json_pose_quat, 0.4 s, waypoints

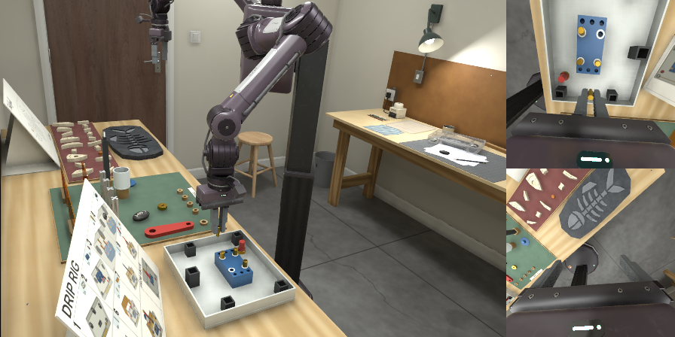R 504 -182 393, 0 0 -100, 0 -100 0, 110. L 96 576 101, 0 0 -100, 81 58 0, 10. Base. Camera -58 1468 655, 8 -92 -39, -99 -12 8
{"right": {"position": [0.504, -0.182, 0.393], "rotation": [0.000, 1.000, 0.000, -0.001], "gripper": 0.110}, "left": {"position": [0.096, 0.576, 0.101], "rotation": [0.001, 0.458, 0.889, -0.001], "gripper": 0.010}, "base": [0.000, 0.000, 0.000]}

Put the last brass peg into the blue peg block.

{"left": {"position": [0.050, 0.655, 0.102], "rotation": [0.000, 0.458, 0.889, 0.000], "gripper": 0.000}}
